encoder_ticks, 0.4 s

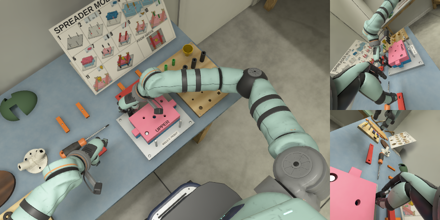R joints 57 42 -57 89 87 -60 6, 526 -75 57, 3 1 -100, 49 87 2, 10, tips 14 24 105, 13 56 105, 6 38 52. L joints 74 62 -72 119 88 -56 33, 436 86 147, 0 0 -100, -52 86 0, 27, tips 13 -12 105, 13 -67 105, 6 -37 62. Torso joints 299. Base. Camera 191 33 959, 27 -22 -94, -64 -77 0
2702,2528,1398,3064,3043,1369,2120,10,14,24,105,13,56,105,6,38,52,2888,2750,1230,3396,3051,1412,2422,27,13,-12,105,13,-67,105,6,-37,62,299,0,0,2048

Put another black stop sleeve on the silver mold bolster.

2728,2612,1430,3119,3133,1322,2121,20,13,16,105,13,62,105,5,37,60,2889,2750,1229,3396,3050,1412,2423,27,13,-12,105,13,-67,105,6,-37,62,299,0,0,2048
